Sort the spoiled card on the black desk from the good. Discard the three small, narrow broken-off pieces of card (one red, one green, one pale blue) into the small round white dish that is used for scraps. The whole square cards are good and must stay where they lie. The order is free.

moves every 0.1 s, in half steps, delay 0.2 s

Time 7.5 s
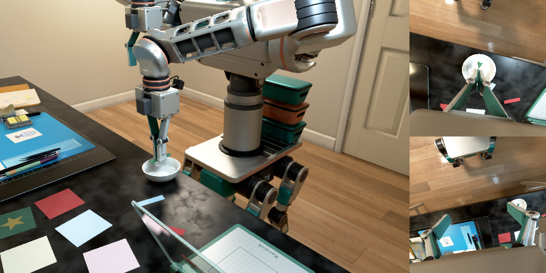C526 R459569496500600500569500428144e413503566 L472609442500600500570500429002e552522427

hold
L499528498e493524495
L497550499501500497500e491542491
L499554498e488548491
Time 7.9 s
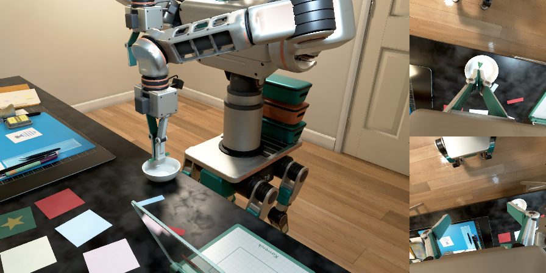C526 R459569496500600500569500428144e413503566 L472609443499600500570500428002e552523427

L497538499499502498512
hold
L501506502
L501504502500500500500
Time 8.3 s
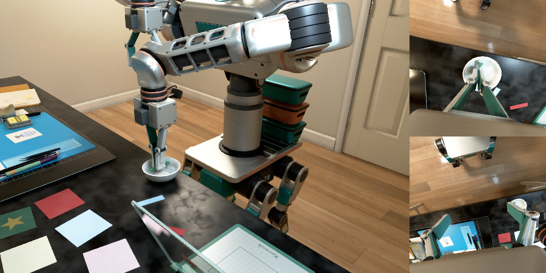C526 R459569496500600500569500428144e413503566 L471616443501600500570500428002e551529425

hold
L500502500
hold
hold
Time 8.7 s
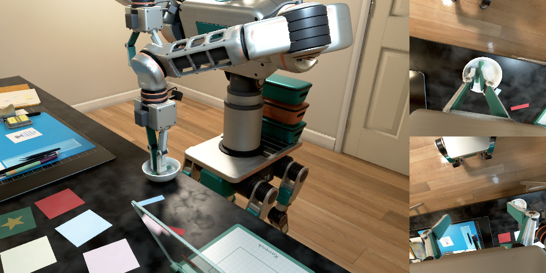C526 R459569496500600500569500428144e413503566 L471617443501600500569499428014e550529425

L500476500500502500500
L502454495500508500500
L507444467500526500500e528486496
L516452432500544500522e537506489
L524476401500558500500
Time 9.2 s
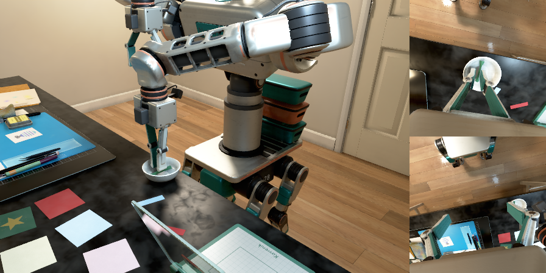C526 R459569496500600500569500428144e413503566 L472614443501600500569499427014e551527426

L526496384502564499500
L527506377500568500500e536526487
L528510376500568500500e529522491
L529510373498568501500e522510495
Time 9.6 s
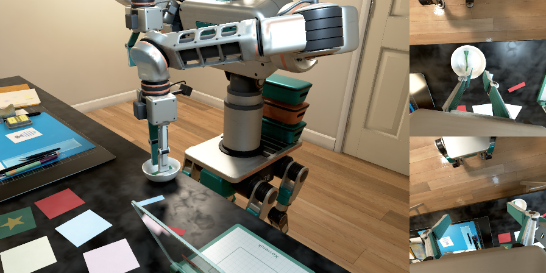C526 R459569496500600500569500428144e413503566 L475609427500600500541500409036e559531423

L529514373498568501500e515514494
L528520376498570501500e507512496
L527526381498568501500
L522532402498556501500
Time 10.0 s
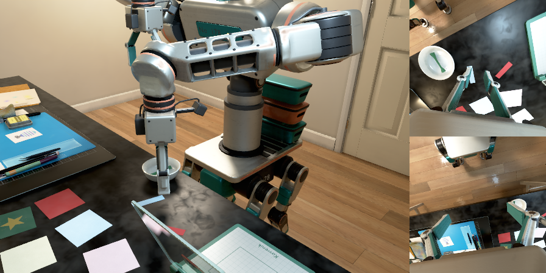C526 R459569496500600500569500428144e413503566 L480610406500600501504501400036e561533422

L517536427498542501500
L509530459e496514500
L505516479498512501500
hold
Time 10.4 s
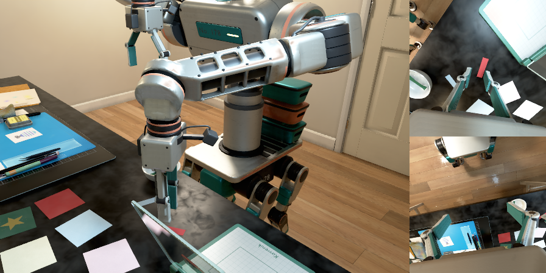C526 R459569496500600500569500428144e413503566 L483616391500600501474501403036e560538422

hold
L500502500
hold
hold
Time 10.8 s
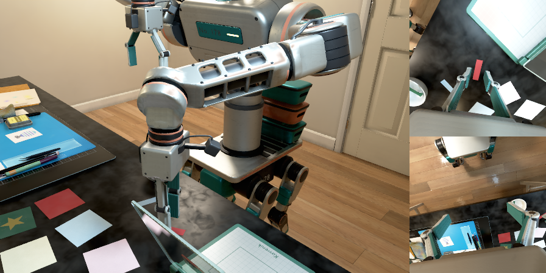C526 R459569496500600500569500428144e413503566 L484617389499600501471500404036e560537422

L498514501499500498500
L496528502
L496534502
L498528501
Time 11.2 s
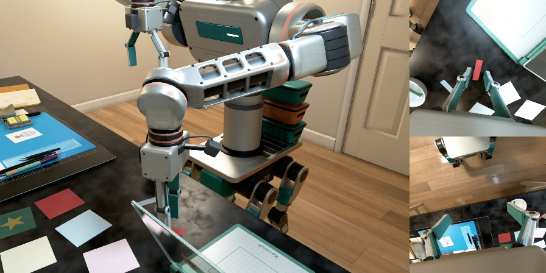C526 R459569496500600500569500428144e413503566 L483618389500600500471500404036e560538422

L500516500e496496502
L500512500498500501464e496490502
L500514500
L500518500
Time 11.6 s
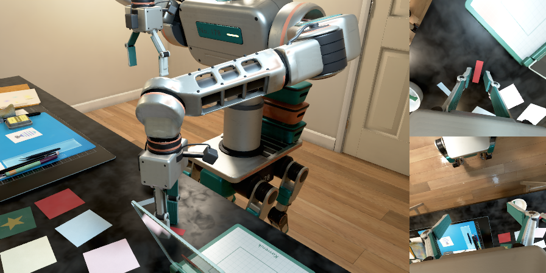C526 R459568496500600500569500428144e413503566 L483621390500600500471500404036e559538422

hold
hold
hold
hold
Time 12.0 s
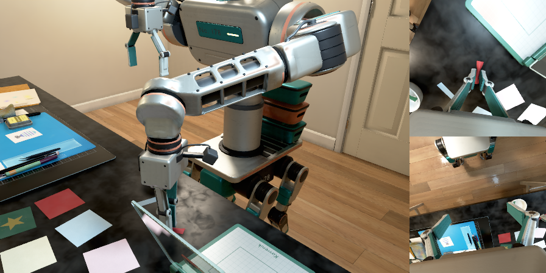C526 R459569496500600500569500428144e413503566 L483622390500600500471500404002e558537422

hold
L503486501
L502458508502494499500
L497426531502472499500
L489404560500446500500
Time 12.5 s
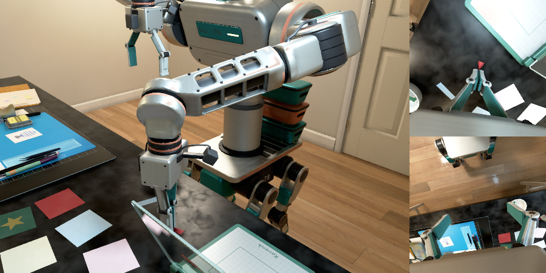C526 R459569496500600501569500428144e413503566 L483622390500600499471499404002e559536422

L486426596500426500500
L483464620502418499500e501436515
L482492635504416498500e491446516
L481502642502416499500e483450518
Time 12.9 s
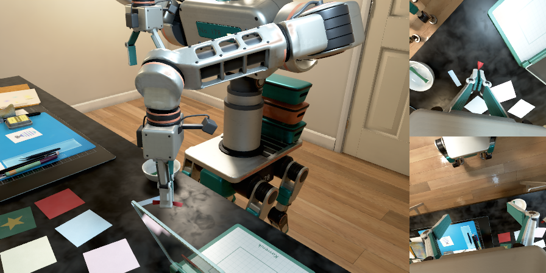C526 R459568496500600500569500428144e413503566 L481608400499600499500499400002e561524424

L480504645502416499500e479464516
L481508642502418499500e473480512
L481510621503430501500e474496507
L485508594503446501500e477494508
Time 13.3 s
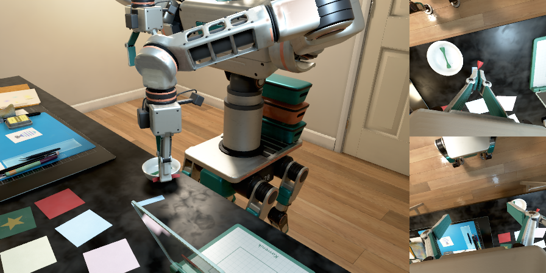C526 R459568496500600500569500428144e413503566 L478608423500600499545499411002e558518427

L491504559503468501500
hold
hold
hold
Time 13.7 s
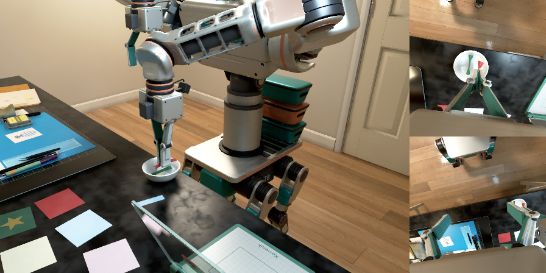C526 R459568496500600500569500428144e413502566 L476609438500600499569499427001e555516428

L500500500
hold
hold
hold
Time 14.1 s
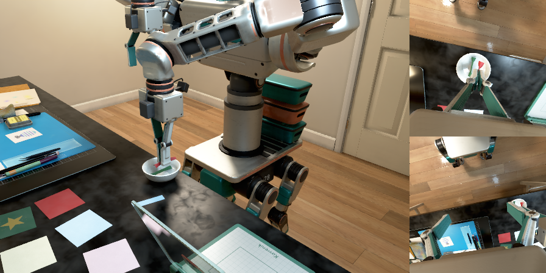C526 R459569496500600500569500428144e413503566 L476610438500600500569500428001e555517428

L499524498
L501544497500498500500
L501548497
L500536500500498500512
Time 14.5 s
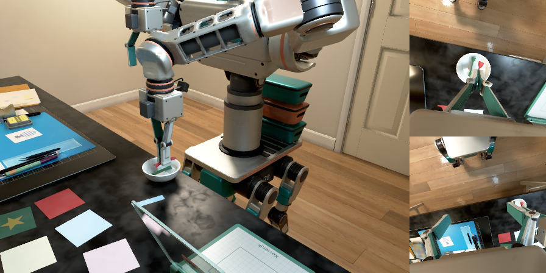C526 R459569496500600500569500428144e413503566 L476611438500600500569500428001e554518428

L500516500498500501500
hold
hold
hold
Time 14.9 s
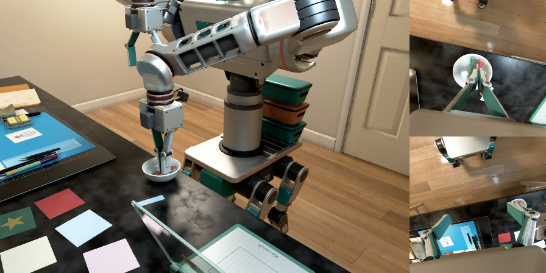C526 R459569496500600500569500428144e413502566 L476616438500600500570500428008e553520427

hold
hold
L500500500
hold
hold
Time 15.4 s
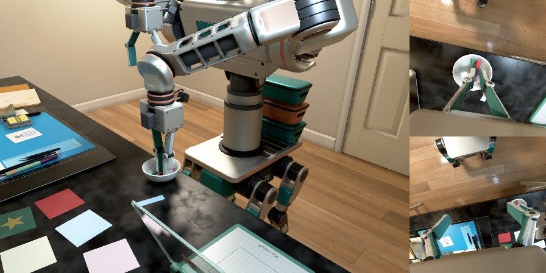C526 R459569496500600500569500428144e413503566 L476616438500600499570499428014e553520427

L500480500
L500458496500502500500e512488501
L492444473500510500500e513490500
L486450444502518499522e508500498
L478468417502524499500e500514496
L475488402502528499500
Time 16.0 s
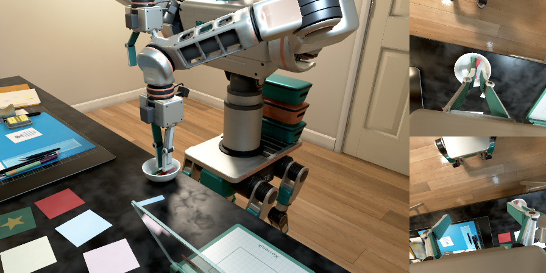C526 R459569496500600500569500428144e413503566 L475610436500600499568500426014e555518427

L472514402500528500500
L474536410500528500500e475558491
L482552437498522501500e481560490
L492556464498516501500
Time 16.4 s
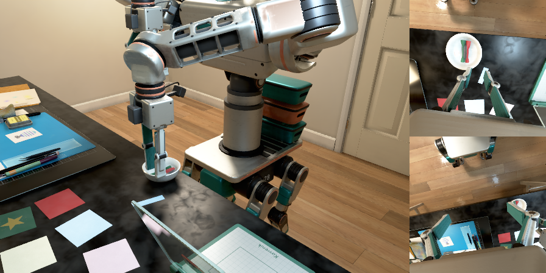C526 R459569496500600500569500428144e413503566 L472608423500600501557500418036e553522427

L497540486498510501500
L500522496
hold
hold
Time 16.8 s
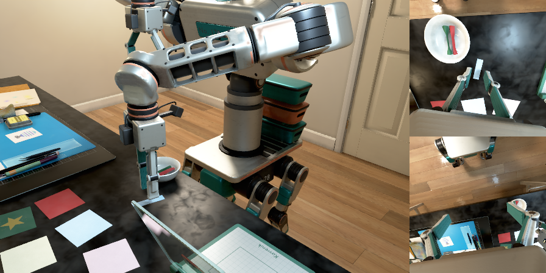C526 R459569496500600500569500428144e413503566 L470616414501600501548500412036e550530425

hold
hold
L498514501
L498528501
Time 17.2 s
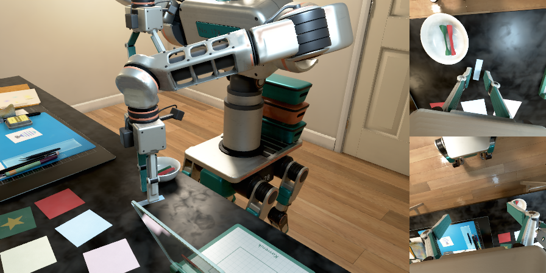C526 R459569496500600500569500428144e413503566 L470617414500600500548500412036e550531425

L499534503
L500528500
L500518500
L500512500499498503490
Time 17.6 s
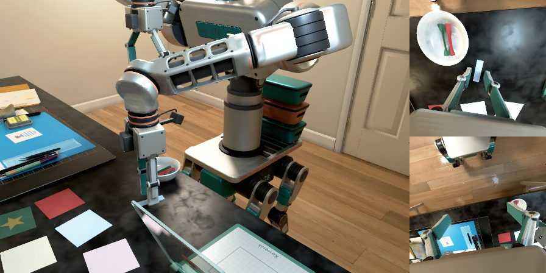C526 R459569496500600500569500428144e413503566 L469621415500600500548500412036e550533425

L500516500501498502490
L500518500500500500490e503516496
L500518500500500500500
L501518502500500500490
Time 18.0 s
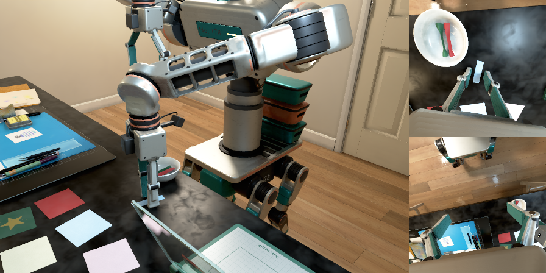C526 R459569496500600500569500428144e413503566 L469621415500600500548500412032e550533425

L500518500501500502490
L500518500500500500490
L502518499500500500490
L500516500500500500491
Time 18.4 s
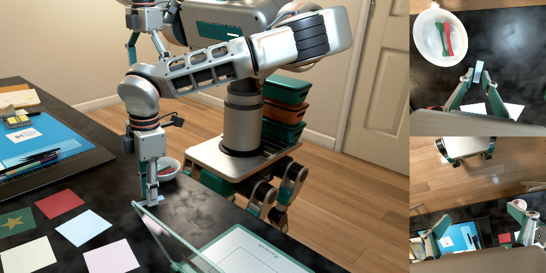C526 R459569496500600500569500428144e413503566 L469621415500600500548500412019e550534425

L502516499500500500495
hold
hold
hold
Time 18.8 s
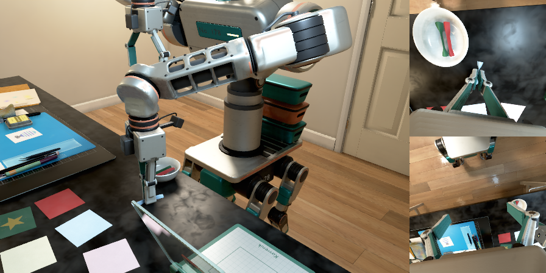C526 R459569496500600500569500428144e413503566 L469622415500600500548500412002e550534425

L502490499
L503464501500498500500
L503430505500490500500
L502404517500482500500
L508424548500476500500e512446509
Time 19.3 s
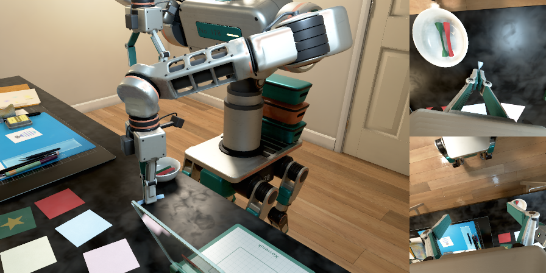C526 R459569496500600501569500428144e413503566 L469620415500600500548500413002e551531425

L513460579502474499500e514454509
L518492604502472499500e515466506
L520502612502474499500e507468508
L517506602502478499500e499478507
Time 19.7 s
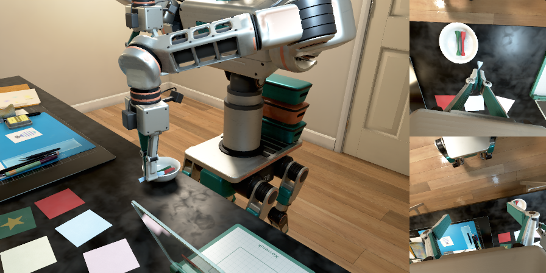C526 R459569496500600500569500428144e413503566 L470609421499600500558500418002e553524426

L513508579502484499500e497484506
L508508548502490499500e496496502
hold
hold
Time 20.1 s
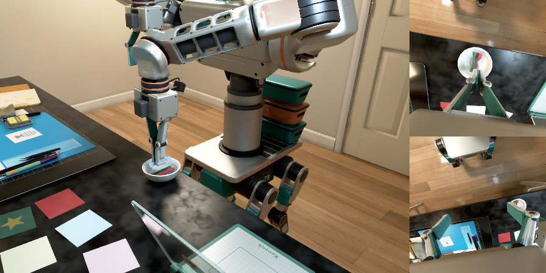C526 R459569496500600500569500428144e413503566 L473609438499600499569500427002e553519427

hold
hold
hold
hold
L500518500
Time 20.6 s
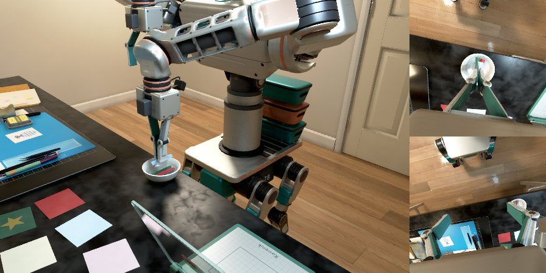C526 R459569496500600500569500428144e413503566 L473609440500600500570500428002e553519427

L501534502
L501538502e493524495
L500530500500500500512e495520496
L500516500e498514496
L500508500500500500500e499508498
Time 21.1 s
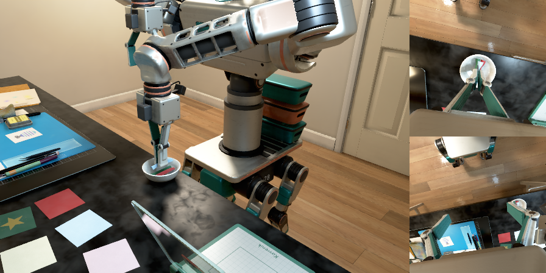C526 R459569496500600500569500428144e413503566 L474613441500600500570500428002e553521427

L500504500
hold
hold
hold
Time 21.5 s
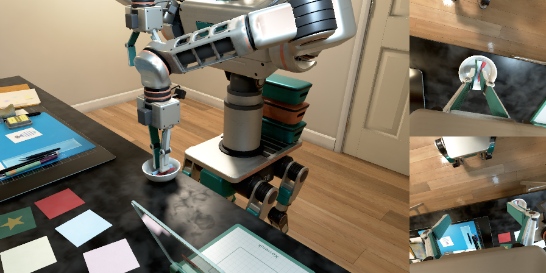C526 R459569496500600500569500428144e413503566 L473615440500600500570500428014e552523426

hold
L503472501
L506440503500500500526
L515402510e525446512
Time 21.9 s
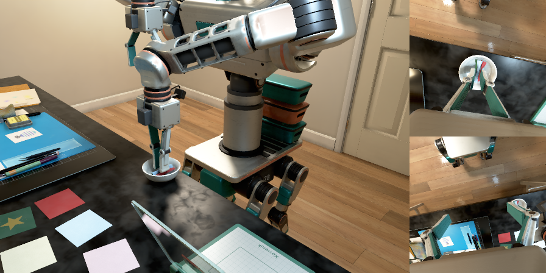C526 R459569496500600500569500428144e413503566 L474614441500600500570500428014e553523426

L528384519500500500540e540434515
L548382533502500499540e555436513
L561390542501500497540e565434515
L566414546501500497540e560448515
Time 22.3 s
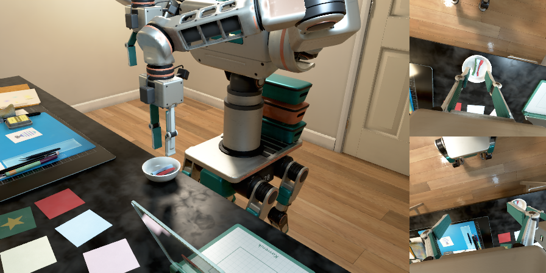C526 R459569496500600500569500428144e413503566 L477597443499600500570501428060e559513428

L559440541501500497540
L540470528501500497540
L521488514501500497531
hold
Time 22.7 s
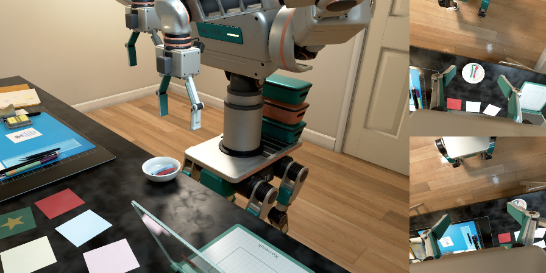C526 R459569496500600500569500428144e413503566 L487586450499600500569500428126e568505430

hold
hold
hold
L500500500
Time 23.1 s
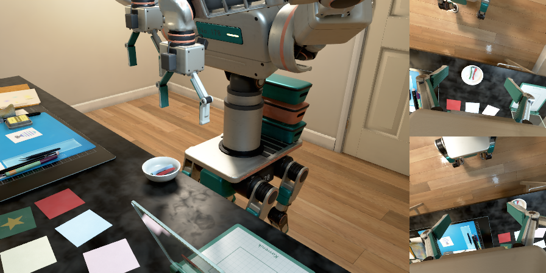C526 R459569496500600500569500428144e413503566 L488585450500600500570500428144e568505431

hold
hold
hold
hold
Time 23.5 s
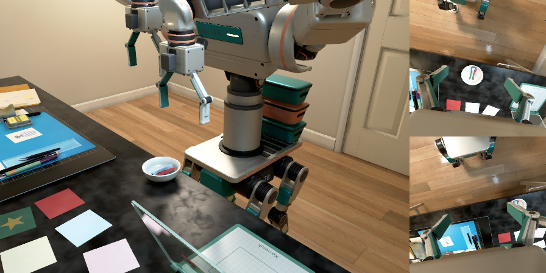C526 R459569496500600500569500428144e413503566 L488585450500600500570500428144e568505431

hold
hold
hold
hold
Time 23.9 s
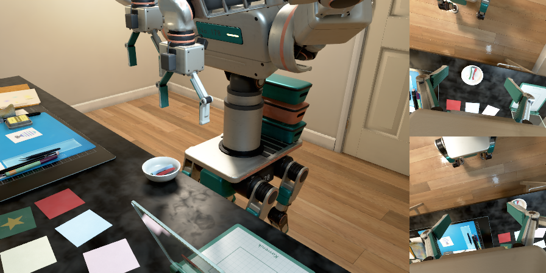C526 R459569496500600500569500428144e413503566 L488585450500600500570500428144e568505431

done
